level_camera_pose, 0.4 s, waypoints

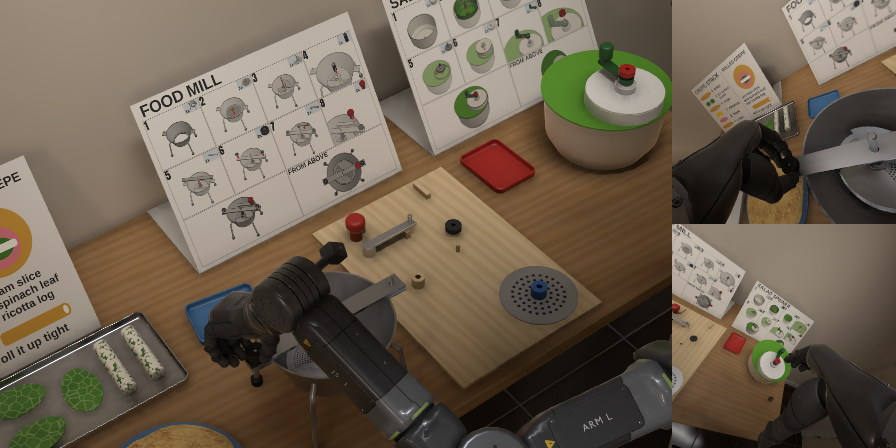R 457 907 1304, 0 100 0, -41 0 91, 96, tips 15 -12 123, 21 106 124, 4 106 125, -13 107 122, -28 104 102. L -182 1166 961, 0 100 0, 78 0 -62, 17, tips 18 -29 124, 22 -65 126, 4 -58 125, -13 -56 122, -28 -58 109. Base. Camera 1350, -4 70 72, 100 6 0
R614727576500600500459500591096t500500500i500500500m500500500r500500500l500500500 L454792490500600500578500438017t500500500i500500500m500500500r500500500l500500500 B500500500

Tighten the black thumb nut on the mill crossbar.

R615727576500600500459500591096 L455791491500600500574500432002t497478493i498515495m500505498
